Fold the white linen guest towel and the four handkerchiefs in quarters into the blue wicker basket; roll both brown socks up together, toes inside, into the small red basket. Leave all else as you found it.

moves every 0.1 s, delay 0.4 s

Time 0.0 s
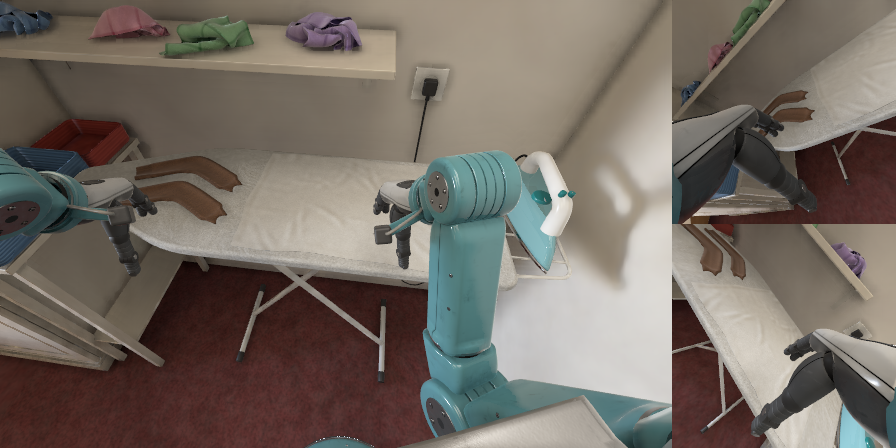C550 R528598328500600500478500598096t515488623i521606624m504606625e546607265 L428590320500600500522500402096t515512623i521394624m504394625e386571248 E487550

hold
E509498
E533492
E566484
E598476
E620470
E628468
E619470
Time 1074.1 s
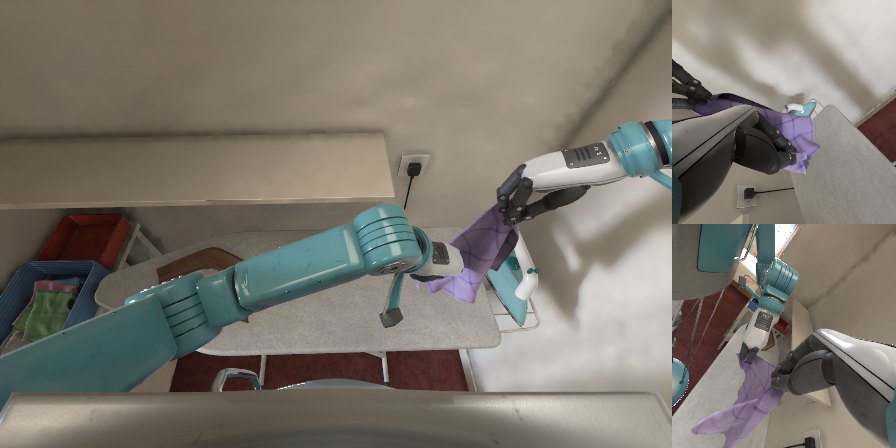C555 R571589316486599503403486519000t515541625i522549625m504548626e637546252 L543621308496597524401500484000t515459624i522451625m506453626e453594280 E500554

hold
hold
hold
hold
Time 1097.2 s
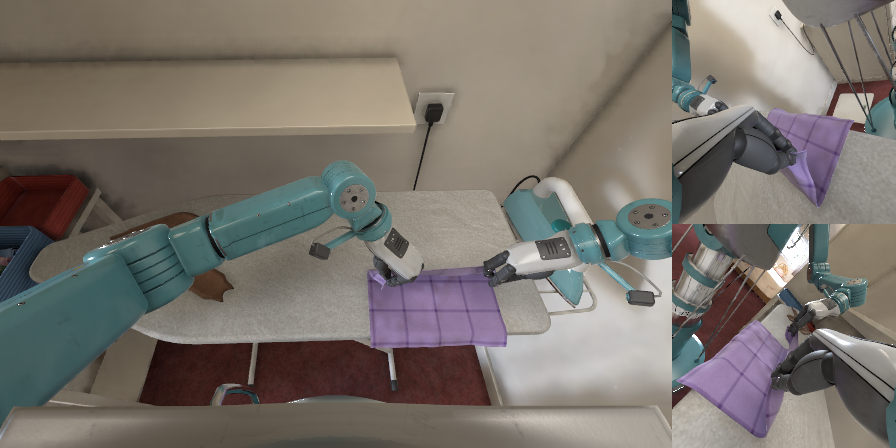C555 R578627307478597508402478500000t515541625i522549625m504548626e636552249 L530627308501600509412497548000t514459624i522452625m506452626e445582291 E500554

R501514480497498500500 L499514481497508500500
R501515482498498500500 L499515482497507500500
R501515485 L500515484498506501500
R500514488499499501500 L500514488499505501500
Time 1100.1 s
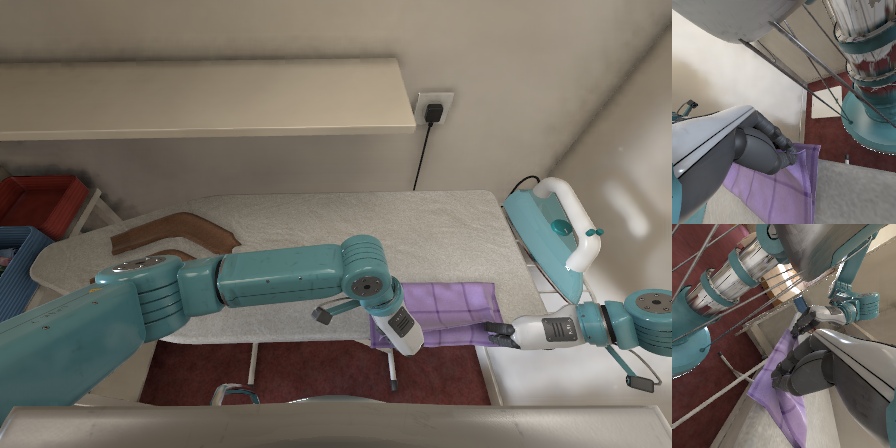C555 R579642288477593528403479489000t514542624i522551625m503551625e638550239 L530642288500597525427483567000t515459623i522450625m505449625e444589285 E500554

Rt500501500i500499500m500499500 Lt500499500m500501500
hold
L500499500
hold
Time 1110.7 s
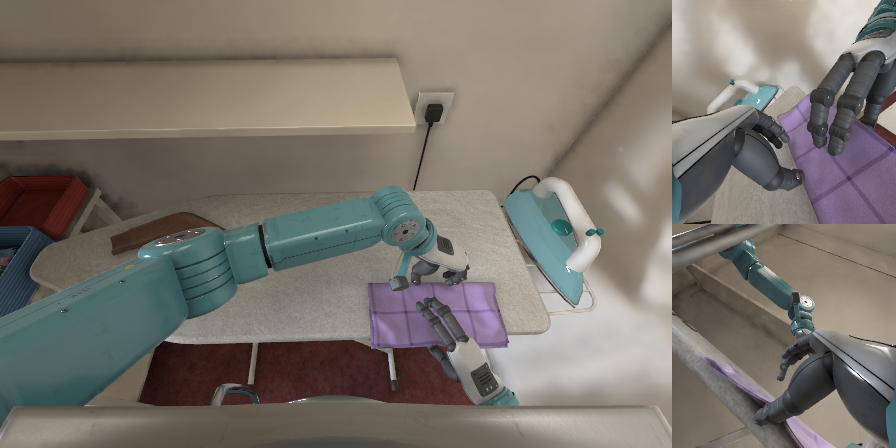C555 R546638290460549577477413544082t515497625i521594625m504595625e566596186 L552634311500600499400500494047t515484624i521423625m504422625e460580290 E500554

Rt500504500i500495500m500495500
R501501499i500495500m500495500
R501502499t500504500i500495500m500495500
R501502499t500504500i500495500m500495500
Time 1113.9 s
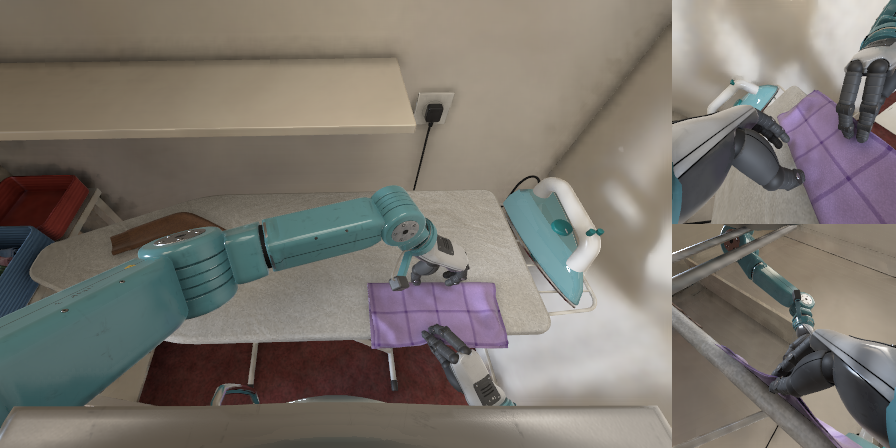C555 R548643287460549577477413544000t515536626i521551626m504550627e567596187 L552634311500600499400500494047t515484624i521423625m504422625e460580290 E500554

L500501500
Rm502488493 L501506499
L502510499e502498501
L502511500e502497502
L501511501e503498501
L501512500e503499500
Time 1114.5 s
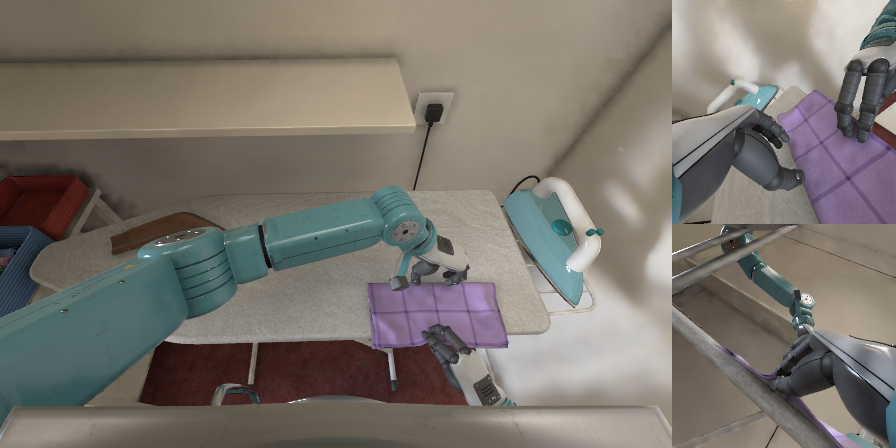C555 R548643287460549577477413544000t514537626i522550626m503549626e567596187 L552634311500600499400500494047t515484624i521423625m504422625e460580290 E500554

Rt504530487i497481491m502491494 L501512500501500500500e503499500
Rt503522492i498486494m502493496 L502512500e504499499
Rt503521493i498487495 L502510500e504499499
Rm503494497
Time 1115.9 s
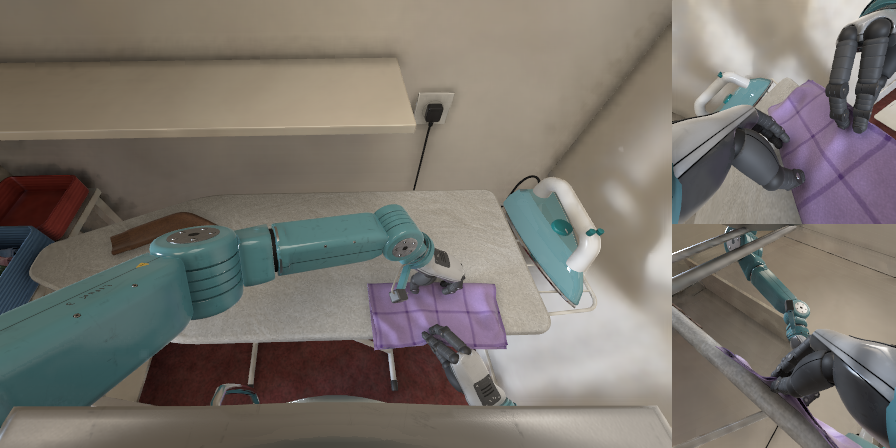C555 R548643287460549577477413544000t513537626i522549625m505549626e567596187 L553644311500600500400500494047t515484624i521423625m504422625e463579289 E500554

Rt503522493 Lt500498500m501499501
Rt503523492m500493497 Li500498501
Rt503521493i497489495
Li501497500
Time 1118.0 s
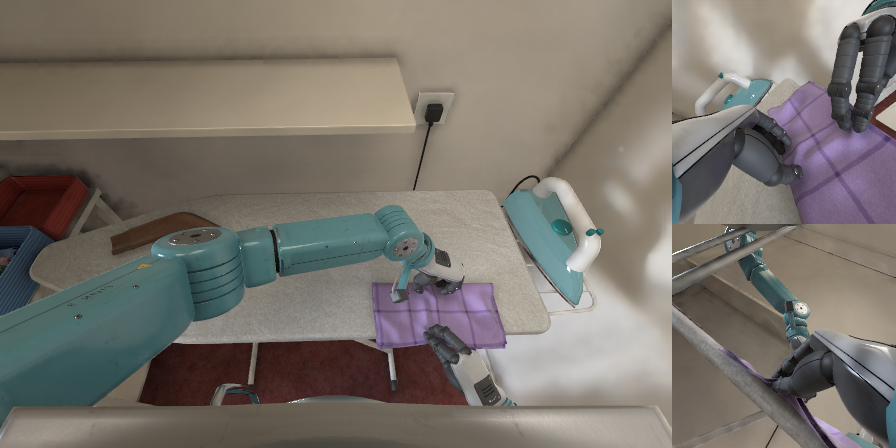C555 R549643287460549577477413544000t511539625i520548625m504550626e567596187 L554644311501600500400501494031t515477625i521428626m504436626e464580289 E500554

Rt506529487i497484492 L498505500m500505500
Rt507530487 Lm500504501
Ri497483491 Lm500505500
Ri497482491m502488494 Lm500505500
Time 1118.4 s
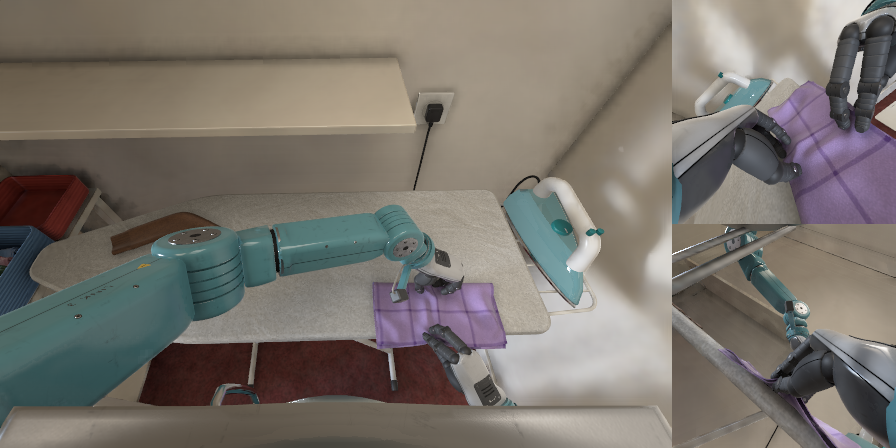C555 R549643287460549577477413544000t511539625i522547624m504550626e567596187 L554644311501600500400501494024t515474625i521427626m504443625e464580289 E500554

Rt507531486 Lt500498500i500503499m500501499
Lt501485497i499511498m501505498
Rt507532485i497482490m501488493 Lt503474492i499518495m501508495
Rt507533485i497481490 L498505500t503468489i499521494m501510495
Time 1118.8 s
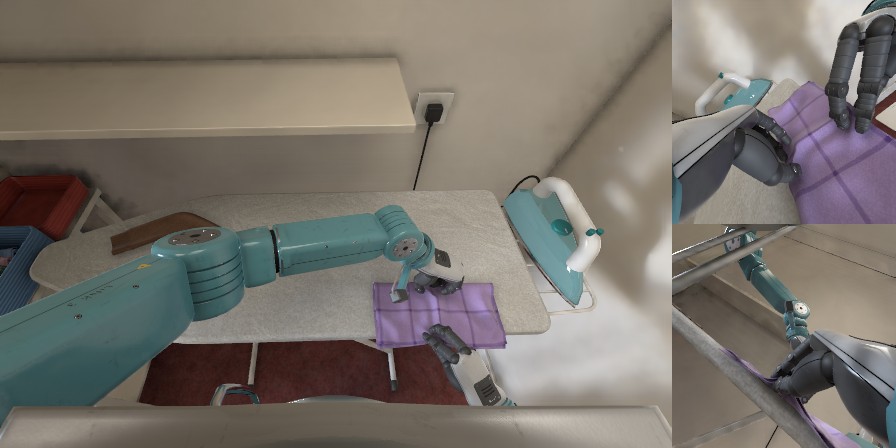C555 R549643287460549577477413544000t511539625i522547625m503550626e567596187 L554644311501600500400501495022t515475624i521428626m504447626e464580289 E500554

Rm500487493 Lt503477490i500517494m500508496
Rt506533484 L499504499t501484493i500511496m500507497
Rt506534483i496480489m498486492 Lt501485493i500511496m501507497
L499504500i499511496m501504499
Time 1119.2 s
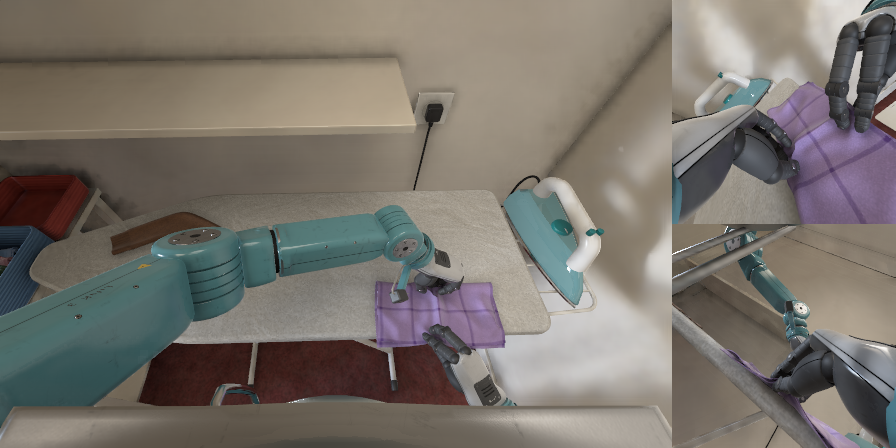C555 R549643287460549577477413544000t512539625i522547625m505550627e567596187 L554644311501600500400501495005t516464622i521436624m505452624e464580289 E500554

Lt502490496
Lt502489495i499512496
L499505500
Lt502488494i499513495
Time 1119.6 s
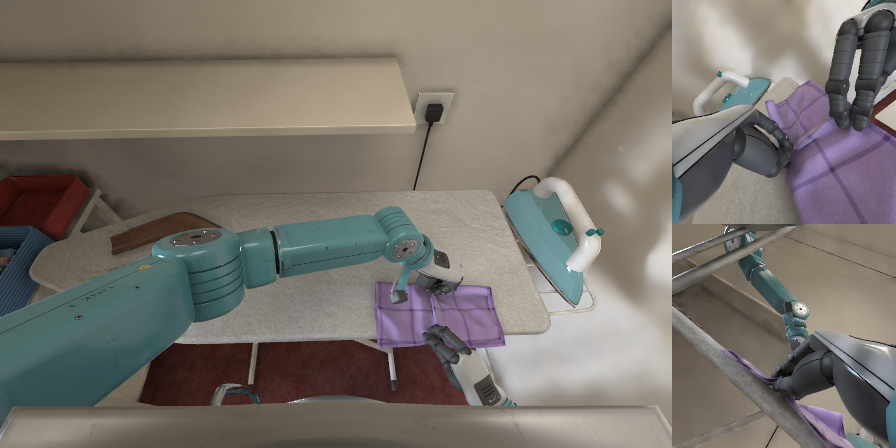C555 R549643287460549577477413544000t512539625i521547625m505551627e567596187 L554645311500600500400500494000t517450617i521444622m504459620e464580289 E500554

Lm500503498
L498505499
hold
hold
Lt501487494
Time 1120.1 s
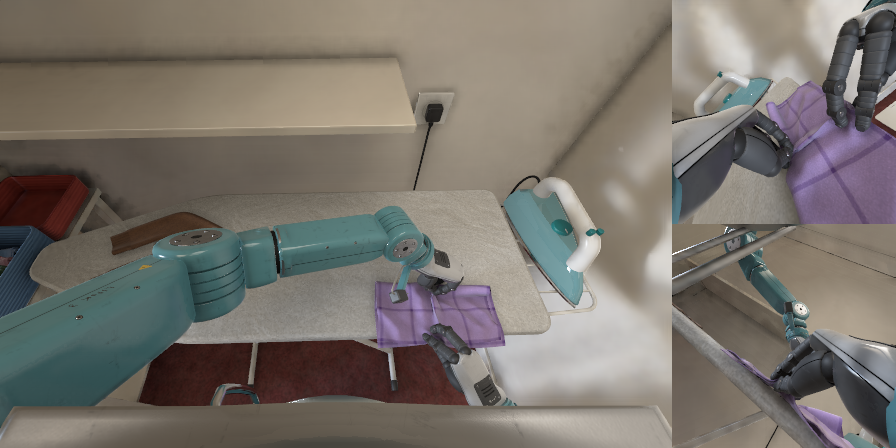C555 R549643287460549577477413544000t510540625i522546624m502550626e567596187 L554645312501600500400501494000t516450618i521444623m505460621e464580289 E500554

Lm500502499
hold
L499505500
hold
hold
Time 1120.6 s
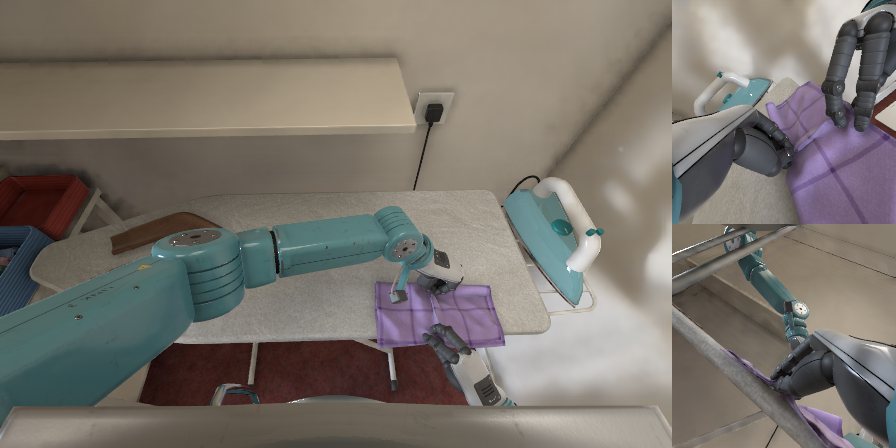C555 R549643287460549577477413544000t510540625i522546624m502550626e567596187 L554645311501600500400501494000t517451619i520444623m505461620e464580289 E500554

hold
hold
L499504500
hold
L499505500i500514495
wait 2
Lt502487494
Li498513494
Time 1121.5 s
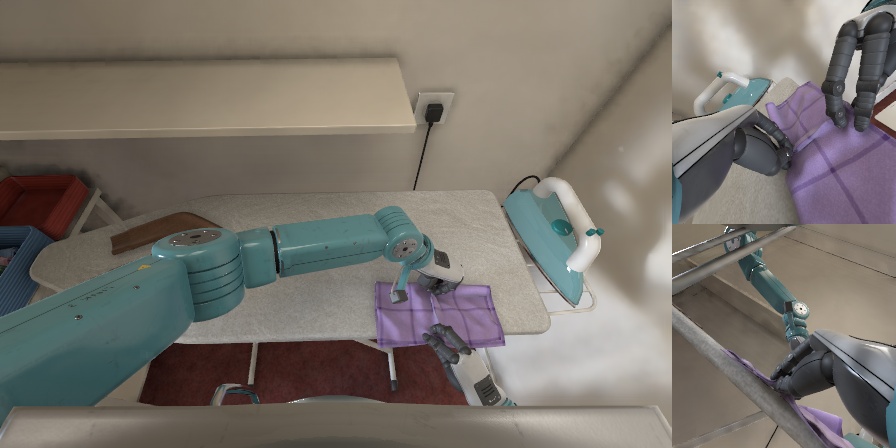C555 R549643287460549577477413544000t510540625i522546624m502550626e567596187 L554645311501600500400501495000t516450619i520444623m505462620e464580289 E500554

Lm500501500
L500500500500500500500t503487493i498514494
hold
hold
hold
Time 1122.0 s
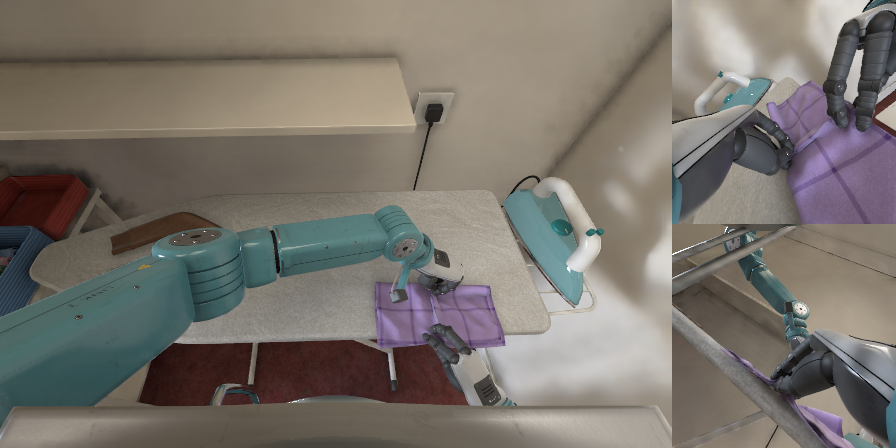C555 R549643287460549577477413544000t510540625i522546624m502550626e567596187 L554645312501600500400501494000t516450619i522445624m505462620e464580289 E500554

hold
hold
hold
L500498500
L500494500
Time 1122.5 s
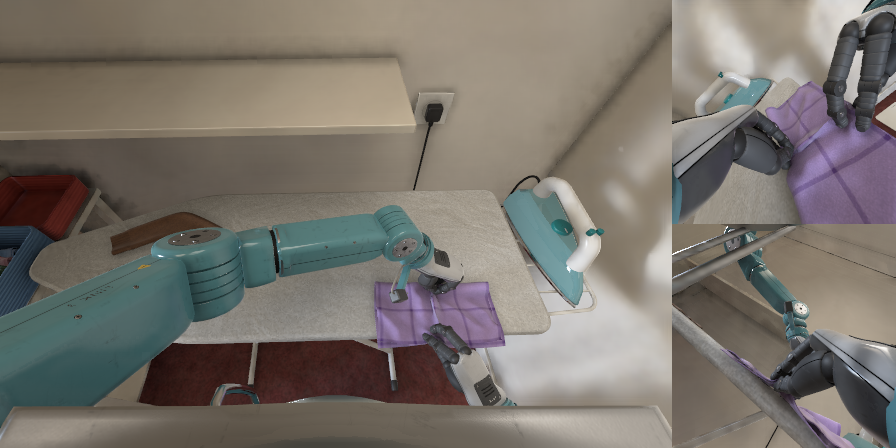C555 R549643287460549577477413544000t510540625i522546624m502550626e567596187 L554644312501600500400501494000t516450619i520444624m505462620e464580289 E500554

L500492500500500501500
L500492500
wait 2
L500500500
hold
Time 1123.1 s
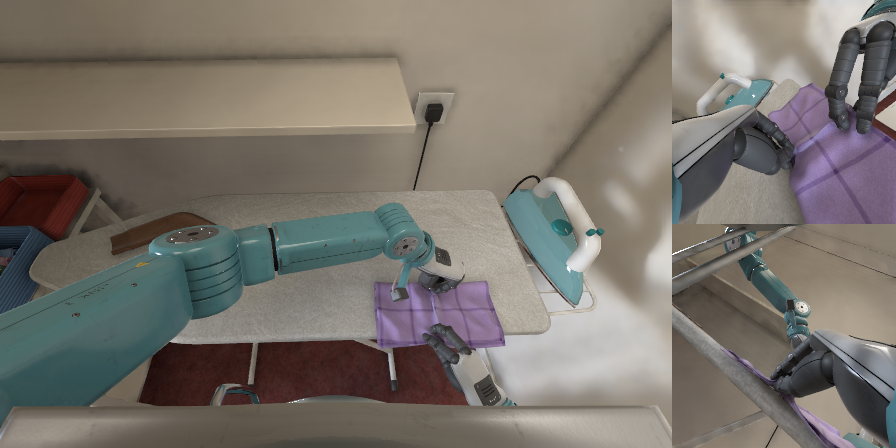C555 R549643287460549577477413544000t510540625i522546624m502550626e567596187 L553642311500600500400500494000t516449619i520443624m505462620e463579290 E500554

Lt502487494m500497500
L500498500t501498498i500507496m499489502
L500497500t499518504i501492501m499478505
L500496500499500500500t499529505i501483502m499466507
L500496499t498532505i501482502m499474505
L500496499i500487501m500486500
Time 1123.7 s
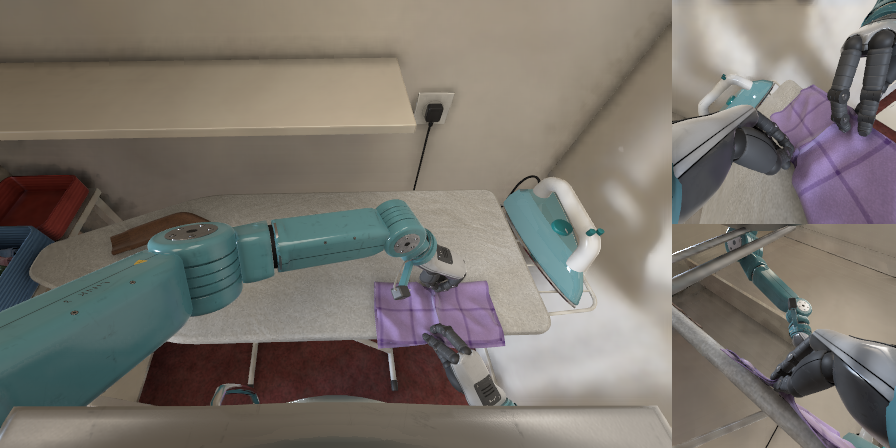C555 R549643287460549577477413544000t510540625i522546624m502550626e567596187 L554641311500600500400500494000t516449619i520443624m505462620e463579290 E500554

L500496500m500493499
L500496500t500504501
L500496499
L500496499i500501499
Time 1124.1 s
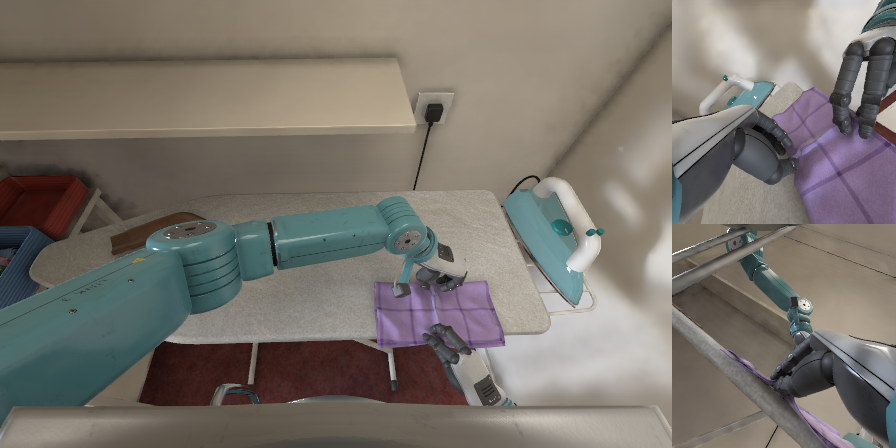C555 R549643287460549577477413544000t510540625i522546624m502550626e567596187 L554639311500600500400500494027t515472623i522429626m504432626e463578291 E500554

L500496500t500499500
hold
L500499500
hold
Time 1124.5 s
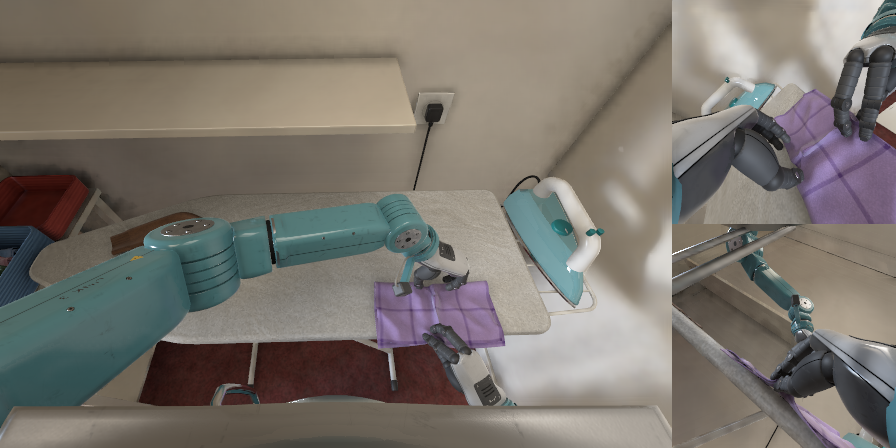C555 R549643287460549577477413544000t510540625i522546624m502550626e567596187 L554638311500600500400500494043t515483624i521424626m504425625e462578291 E500554

hold
L500505499
L501510498
L502511497
L502511497
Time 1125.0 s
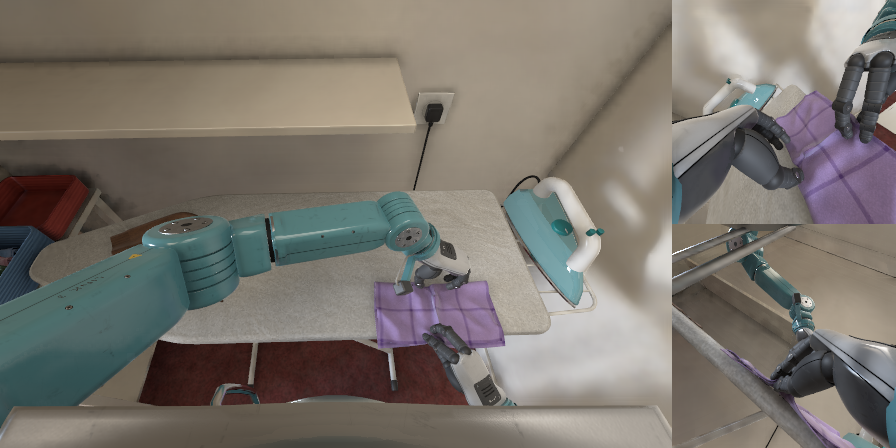C555 R549643287460549577477413544000t510540625i522546624m502550626e567596187 L554637311500600500400500494042t515482624i521425625m504425625e462577291 E500554

L502511497
L501510498501499499500
L500506499
L500502499500500500500
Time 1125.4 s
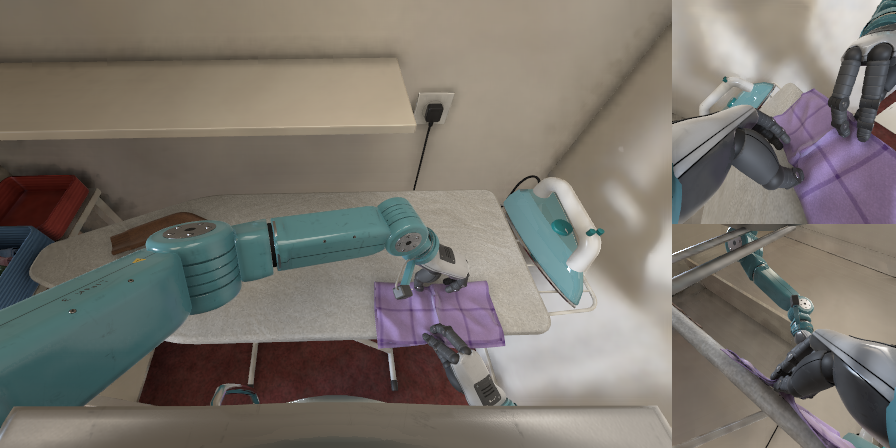C555 R549643287460549577477413544000t510540625i522546624m502550626e567596187 L554640310500600499400500494042t515482624i521425625m504425625e463578290 E500554

hold
hold
hold
L500502500
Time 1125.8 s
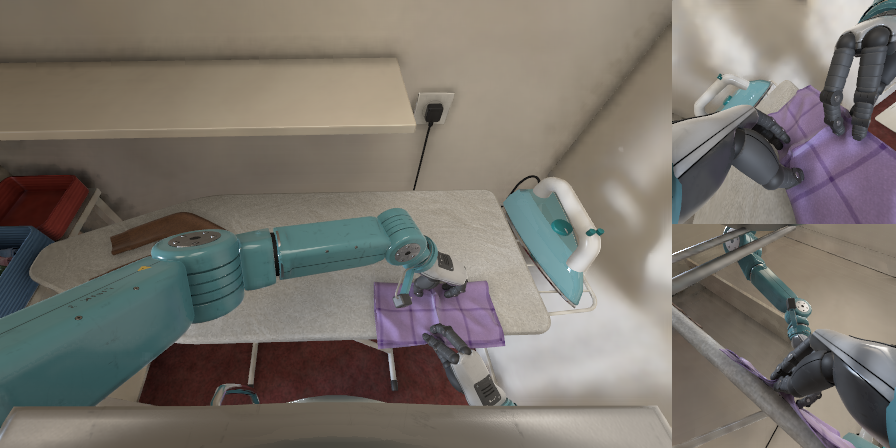C555 R549643287460549577477413544000t510540625i522546624m502550626e567596187 L554644309501600500400501494042t515482624i521425625m504425625e463580289 E500554

L500504500
L500504500
L500505500
Lt501499500
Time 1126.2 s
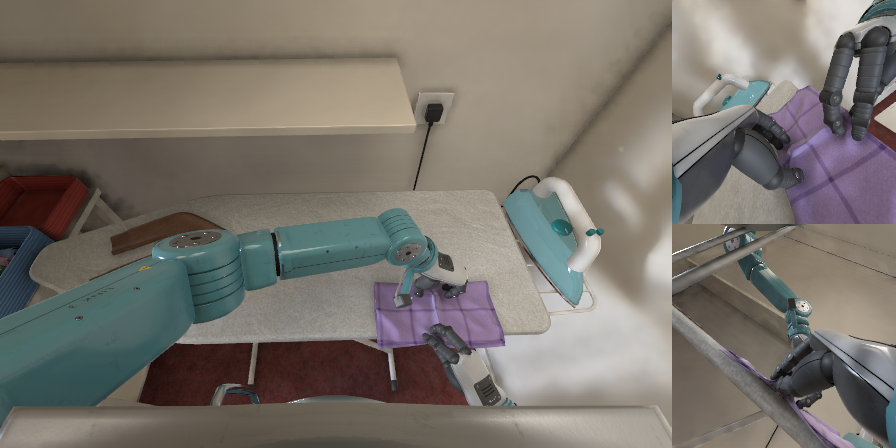C555 R549643287460549577477413544000t510540625i522546624m502550626e567596187 L555644309500600500400500494042t515482624i521425625m504425625e464580289 E500554

Li500499501
Lt501498501
Lm501499501
Lt501497500
Li500498500
L499505500t501495499i500503500m500502500
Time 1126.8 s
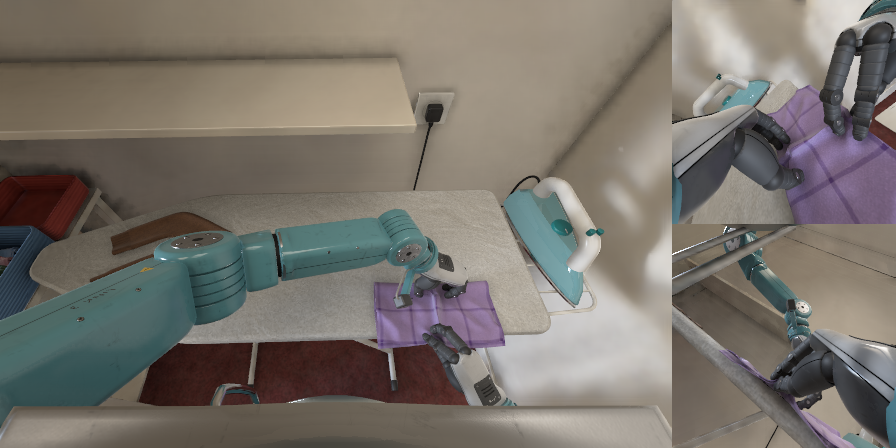C555 R549643287460549577477413544000t510540625i522546624m502550626e567596187 L555644309501600500400501494042t515483624i521426625m504426625e464580288 E500554

Lt500494500i500505500m500505500
L499504500
Lt500495500i500506500m500505500
Lt500494500i500506500m500505500
Li500507500m500505500
L498505500t500494500i500508500m500505500
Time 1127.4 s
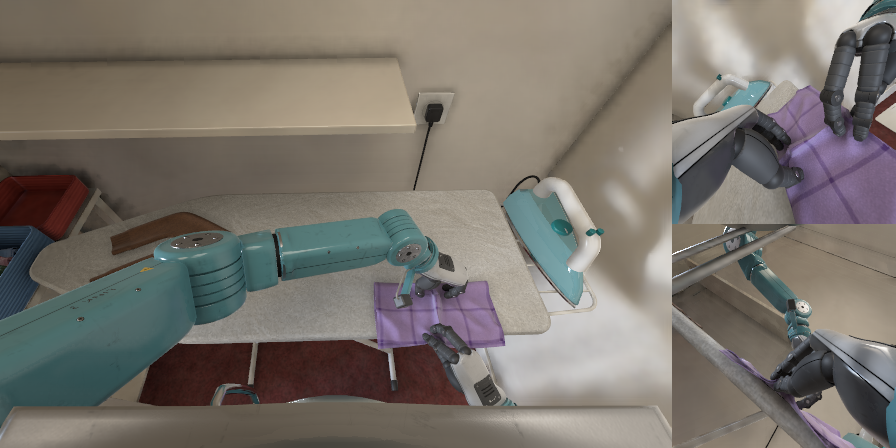C555 R549643287460549577477413544000t510540625i522546624m502550626e567596187 L555644309501600500400501494038t515481625i521428626m504428625e464580288 E500554

Lt500493500i500503499m500505500
Lm500505500
Lt500493500m500506500
Lt501493500m500506500
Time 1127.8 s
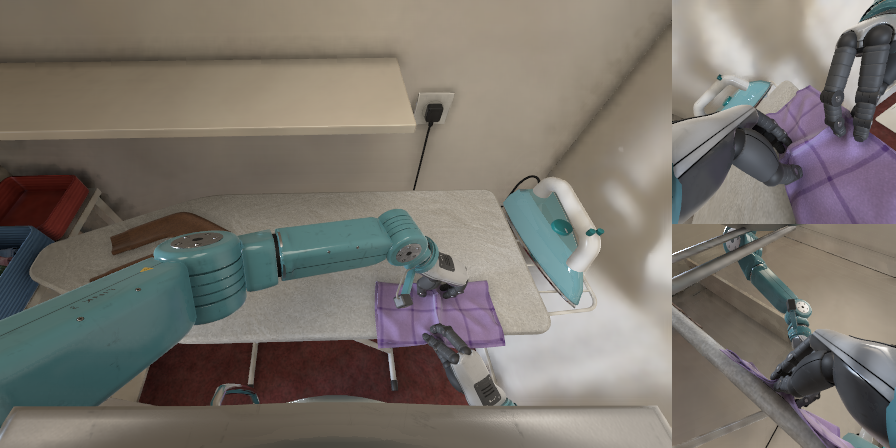C555 R549643287460549577477413544000t510540625i522546624m502550626e567596187 L555644309501600500400501494030t515477625i521431626m504433625e464580288 E500554

Lt501492499m500506500
L499504500t501498499m500506500
Lm500506499
Lm500506499
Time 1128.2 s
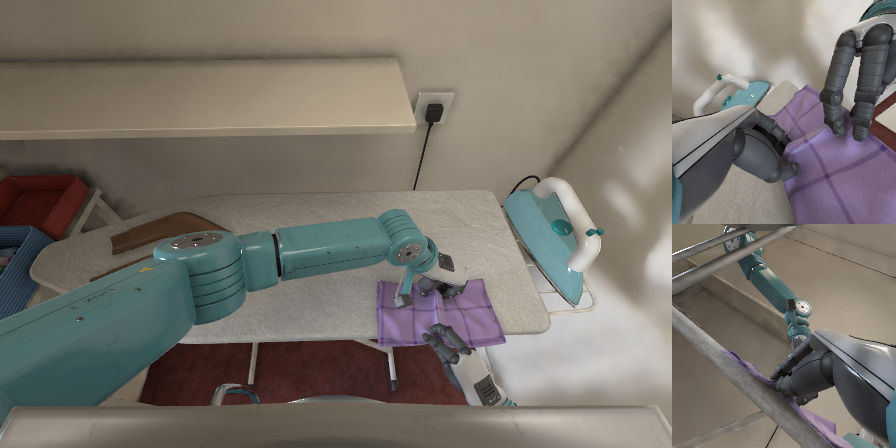C555 R549643287460549577477413544000t510540625i522546624m502550626e567596187 L555644309501600500400501494022t514473625i521433625m504438626e464580289 E500554

Lt501491498i500503499m500502499
Lt502479494i499511497m500505497
Lt503469488i499517494m500508495
L499504501t503472487i499516494
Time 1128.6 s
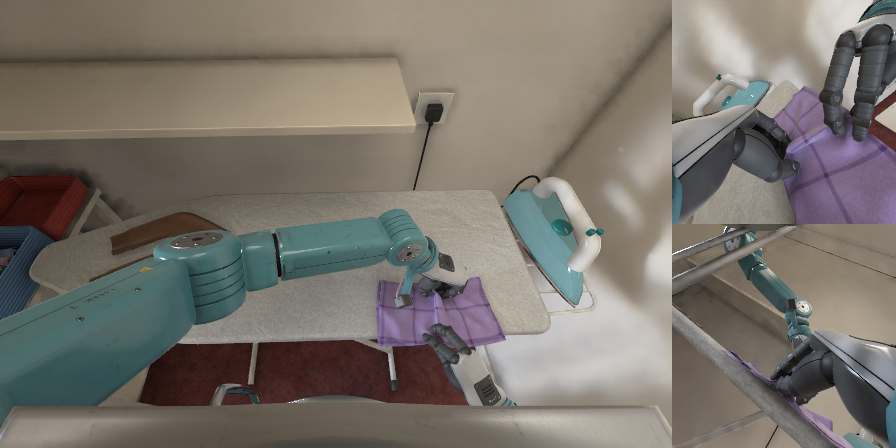C555 R549643287460549577477413544000t510540625i522546624m502550626e567596187 L555644309501600500400501494017t515471625i521434625m504445626e464580288 E500554

L499504501t502477489m500509496
hold
hold
L499505501t503477489i500512495m501510496
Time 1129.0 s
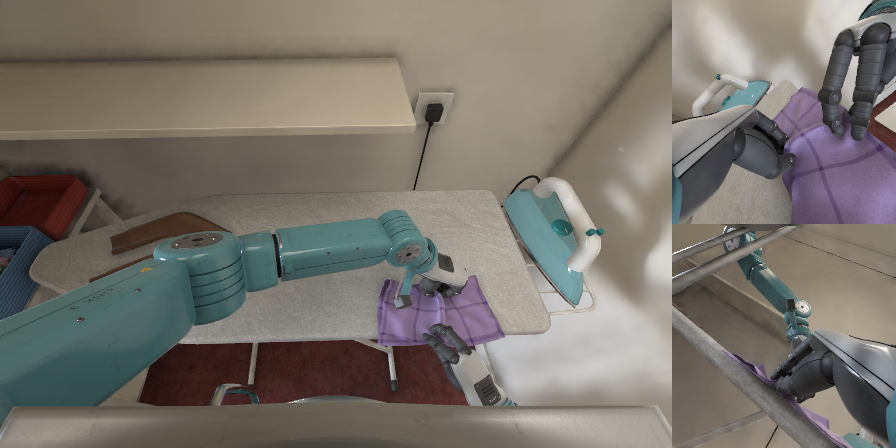C555 R549643287460549577477413544000t510540625i522546624m502550626e567596187 L555644309501600500400501494001t516460622i521442623m504446624e464581288 E500554

hold
L498504501
Lm502510496
hold
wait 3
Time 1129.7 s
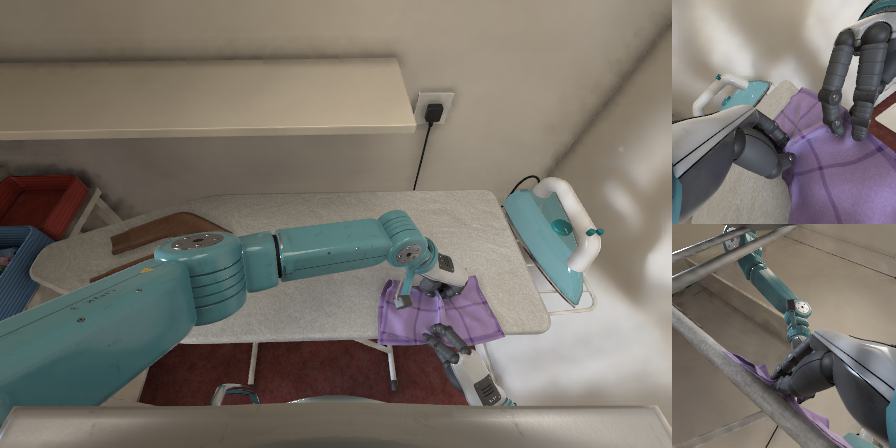C555 R549643287460549577477413544000t510540625i522546624m502550626e567596187 L555645309501600500400501494000t516459622i522443623m503447624e464581288 E500554

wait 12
R500499500 L498503500
R500498500499500500500 L498501500
R500496500498499499500 L499498500
R500494500 L499495500t502476489
R500493500498499499500 L499492500
R500492500 L499490501500500501500i498512496
R500491500498500499500 L500490501m501512495
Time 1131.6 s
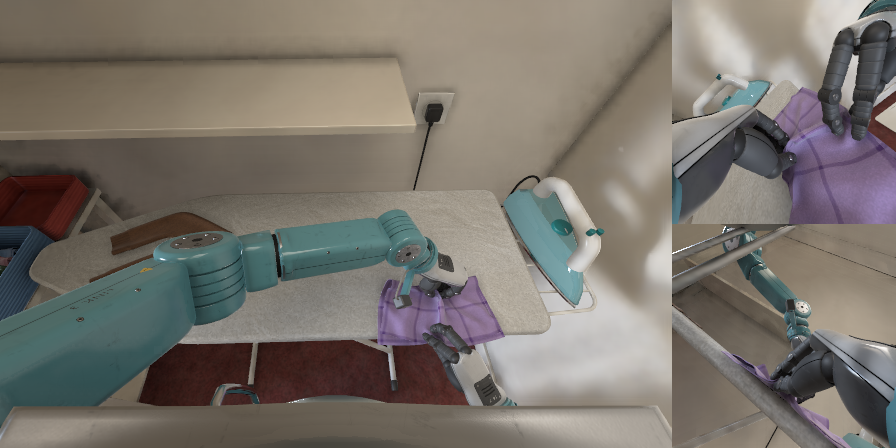C555 R549643287460550577477413544000t510540625i522546624m502550626e567596187 L555644309501600500400501494000t517459622i522443623m504446624e464581288 E500554

R500491500497500499500 L501489500i499513495
R500491500497500499500 L500489500t502475488m500512494
R500490500498500499500 L499490500i500513495m499513494
R500490500498500499500 L499490500499499500500
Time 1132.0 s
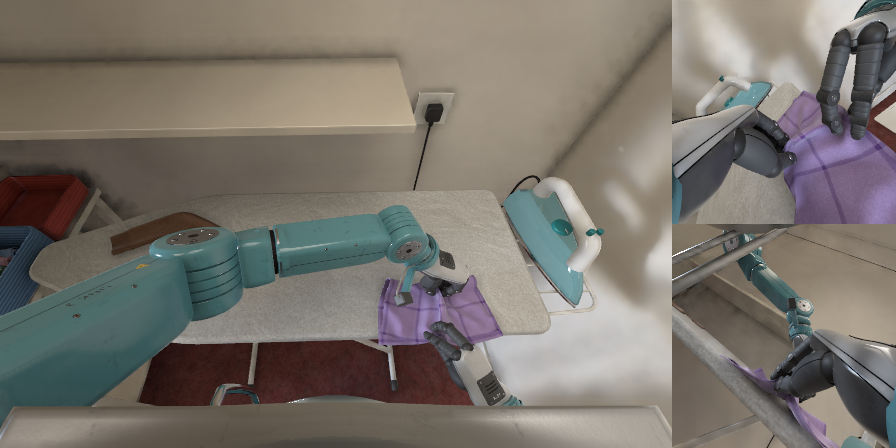C555 R548640287460553575475415546000t510540625i522546624m502550626e569594185 L554641309500600500400500494000t517459622i521443623m504446625e463579289 E500554

R499490501497500498500 L499489500i499514494
R499490501497500498500 L499489501500499500500t502474487
R500489501498500499500 L499490501
R500489501498500499500e513494496 L499490500500499500500
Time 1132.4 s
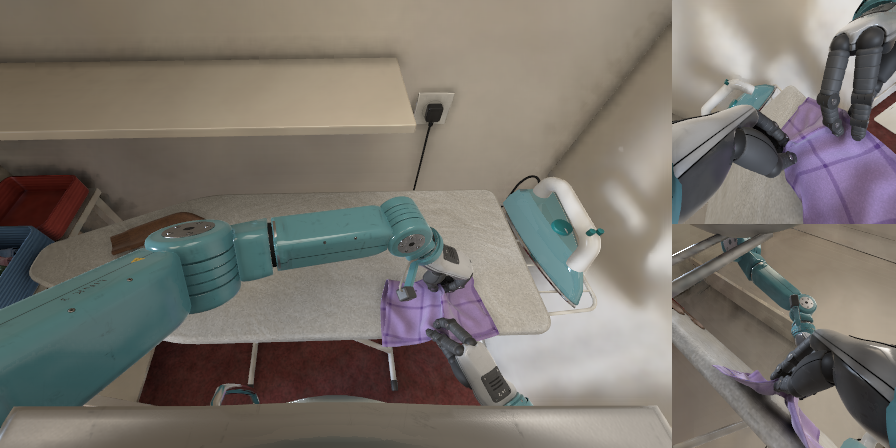C555 R549636287461556573474417550000t510540625i522546624m502550626e571592182 L554637309499600500400499494000t517459623i521443623m503446626e462578291 E500554

R499490501497500499500e515493496 L499490500
R499489501497500499500e513494497 L499490500e497492506
R499488502498500498500e511494497 L498490500e496490507
R499489501498500498500e511495498 L498491500500499500500e497490507
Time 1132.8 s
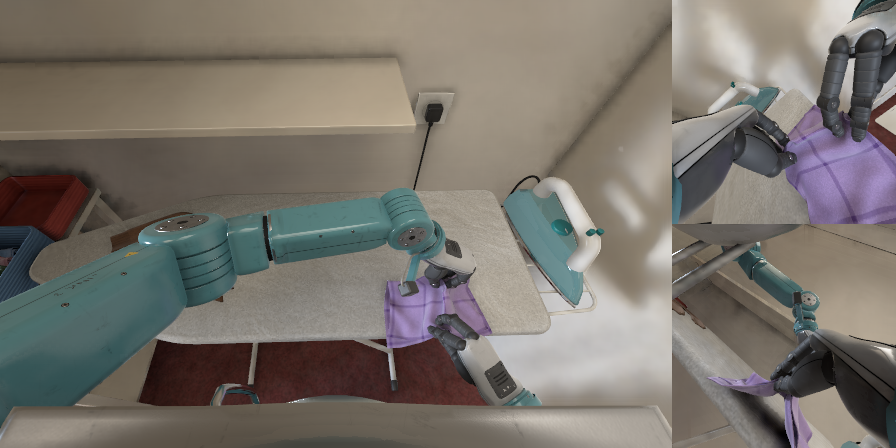C555 R548632287462560570472420553000t510540625i522546624m502550626e574589180 L554632309500600500400500492000t517459623i521443624m502448625e461577292 E500554

R499491501498500499500e510495499 L498492500e497491506
R500493501 L499494500
R500495501499500500500 L499495501
hold
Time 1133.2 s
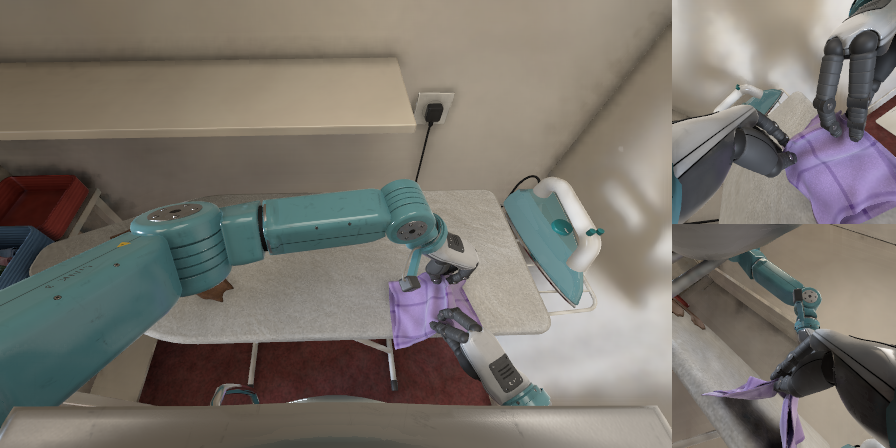C555 R548627287463563568470423556000t510540625i522546624m502550626e580587178 L553628309500600500400500492000t517459623i521443624m502448625e459574294 E500554

hold
hold
hold
hold
